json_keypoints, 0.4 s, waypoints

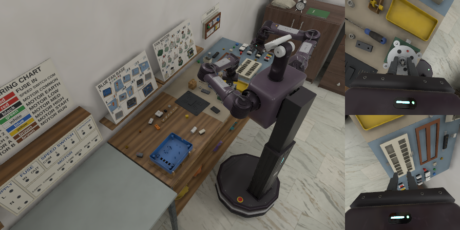R 516 -477 237, 30 -16 -94, 95 1 30, 24. L 455 -143 147, 15 -21 -97, -81 -59 1, 24. Base. Camera -436 1002 1440, 54 -37 -76, -61 -79 -6
{"right": {"points": [480.4, -457.0, 350.1, 495.0, -476.8, 230.6, 537.1, -476.5, 243.8]}, "left": {"points": [437.3, -117.5, 262.8, 437.1, -155.9, 147.0, 472.5, -130.2, 146.7]}, "base": [0.0, 0.0, 0.000]}

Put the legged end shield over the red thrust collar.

{"right": {"points": [480.4, -457.0, 350.0, 495.0, -477.0, 230.6, 537.0, -476.6, 243.8]}, "left": {"points": [437.0, -117.9, 258.2, 430.7, -160.7, 142.5, 478.2, -126.2, 142.1]}, "base": [0.1, -0.1, 0.000]}
